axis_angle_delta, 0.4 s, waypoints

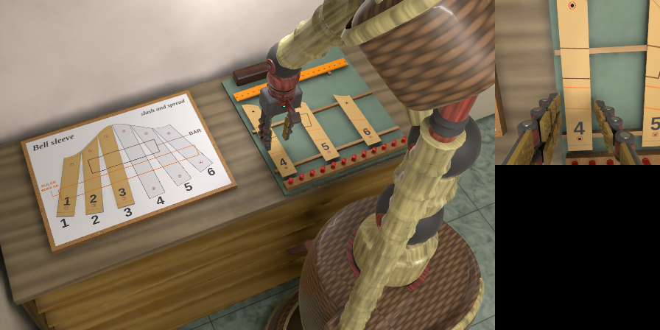R 453 -56 75, 1 0 -100, -30 -95 -1, 45. Base. Camera -182 636 1291, 42 -39 -82, -66 -75 3

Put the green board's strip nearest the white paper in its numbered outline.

position: -0.1 -0.1 -0.2; rotation: -0.99 0.06 0.09 0.4
base: 0.1 0.0 0.1
